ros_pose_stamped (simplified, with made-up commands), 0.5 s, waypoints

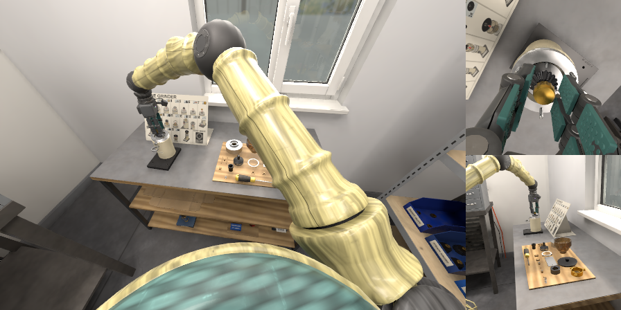R 883 184 197, 0 0 -100, -99 11 0, 32. Camera 129 -21 666, 69 -18 -70, -26 -97 0
pose: {position: {x: 0.8830, y: 0.1836, z: 0.1970}, orientation: {x: -0.667, y: 0.745, z: 0.000, w: 0.001}}
gripper: {position: 0.0318}

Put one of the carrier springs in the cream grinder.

pose: {position: {x: 0.8720, y: 0.1734, z: 0.2265}, orientation: {x: -0.681, y: 0.733, z: 0.000, w: 0.001}}
